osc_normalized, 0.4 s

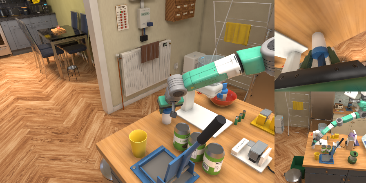R 684 204 73, 43 -21 -88, 44 90 0, 47. Base. Camera 160 761 640, 70 -51 -51, -61 -79 -5

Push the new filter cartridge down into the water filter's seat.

[-0.001, 0.038, 0.411, 0.000, -0.004, 0.071, 0.32, 0.000, 0.000, 0.000]
